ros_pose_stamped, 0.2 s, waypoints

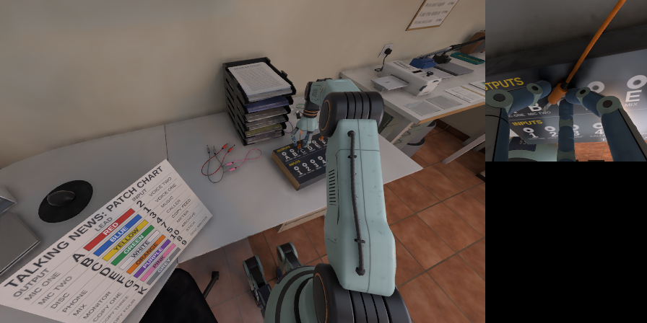R 485 -289 810, -24 8 -97, -60 -80 8, 15, tips 0 -29 147, 7 4 146, -8 4 147. Base. Camera 53 185 1393, 58 -21 -79, -34 -94 0
pose: {position: {x: 0.4853, y: -0.2889, z: 0.8099}, orientation: {x: -0.939, y: 0.318, z: 0.129, w: 0.000}}
gripper: {position: 0.0146}
thumb: {thumb_x: 0.0000, thumb_y: -0.0292, thumb_z: 0.1469}
index: {index_x: 0.0069, index_y: 0.0037, index_z: 0.1464}
middle: {middle_x: -0.0077, middle_y: 0.0044, middle_z: 0.1467}
base: {forward: 0.0000, left: 0.0000, turn_left: 0.000}

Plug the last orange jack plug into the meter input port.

pose: {position: {x: 0.4852, y: -0.2889, z: 0.8019}, orientation: {x: -0.939, y: 0.319, z: 0.131, w: -0.005}}
gripper: {position: 0.0000}
thumb: {thumb_x: 0.0000, thumb_y: -0.0230, thumb_z: 0.1470}
index: {index_x: 0.0039, index_y: 0.0017, index_z: 0.1463}
middle: {middle_x: -0.0037, middle_y: 0.0025, middle_z: 0.1467}
